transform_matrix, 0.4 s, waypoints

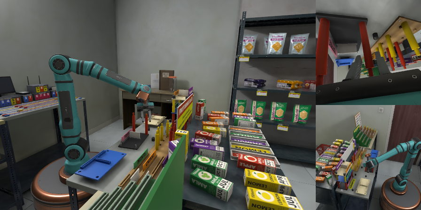R 414 372 104, 65 -31 -70, 43 90 0, 34. Base. Camera 1304 -169 458, -79 56 -24, 57 82 1
matrix: -0.626 0.433 0.648 0.414 0.303 0.901 -0.309 0.372 -0.718 0.003 -0.696 0.104; gripper: 0.034
base: 0.000 0.000 0.000

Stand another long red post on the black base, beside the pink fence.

matrix: -0.627 0.433 0.648 0.418 0.304 0.901 -0.309 0.373 -0.718 0.003 -0.696 0.166
